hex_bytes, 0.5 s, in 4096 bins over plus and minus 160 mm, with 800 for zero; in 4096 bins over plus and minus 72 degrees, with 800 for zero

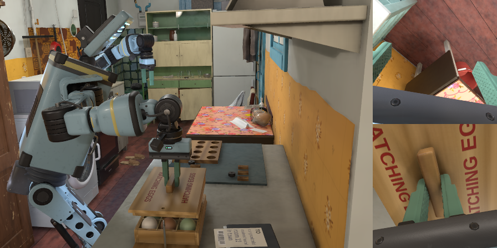R -54 403 910, -1 100 -1, -99 0 14, 18. L -209 245 1829, 0 100 0, -42 0 91, 110. Base. Camera 540, -1 25 97, 100 3 0

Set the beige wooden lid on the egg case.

8028068A0800800800FFF800800800800800800000800800800
